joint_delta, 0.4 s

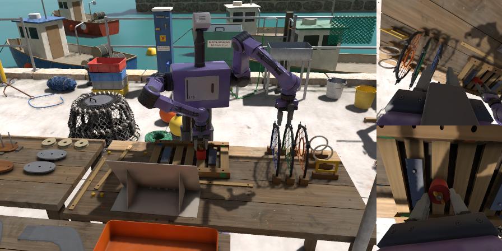R joints 99 16 56 130 56 71 95, 256 -28 98, 0 0 -100, 1 -100 0, 50. L joints 153 -13 -27 100 46 -73 -12, 490 351 347, 0 0 -100, 0 -100 0, 38. Torso joints 832. Base. Camera 1752 -261 1033, -88 10 -46, 12 99 -2

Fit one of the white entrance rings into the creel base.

R556551535529566524438500 L473529454502501523535500 B500500500
